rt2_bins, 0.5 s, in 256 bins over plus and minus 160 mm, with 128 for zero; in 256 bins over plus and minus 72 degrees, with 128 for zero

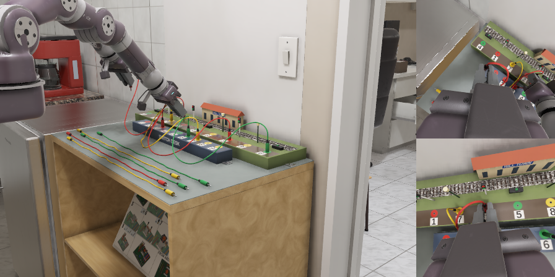R 670 87 83, 67 5 -74, 7 -100 0, 9. L 557 252 185, 59 31 -75, 47 -88 0, 9. Base. Camera -167 -1174 408, 58 77 -27, 80 -61 -1

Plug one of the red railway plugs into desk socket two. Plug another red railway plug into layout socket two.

0 128 128 125 128 128 128 255 128 127 128 128 128 128 255 128 128 128
